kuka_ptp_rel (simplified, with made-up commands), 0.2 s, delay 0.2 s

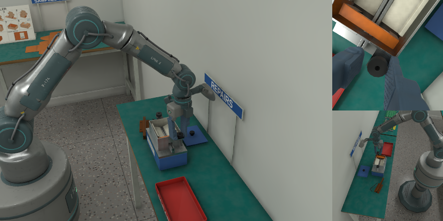R joints -10 37 94 0 49 73, 608 106 152, -1 0 -100, 89 46 -1, 33. Torso joints 195. Base. Camera 438 -901 898, 9 84 -53, 99 -13 -3

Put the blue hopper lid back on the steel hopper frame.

PTP_REL {A1 -0.16, A2 -1.83, A3 -1.33, A4 -0.08, A5 3.24, A6 -0.79}
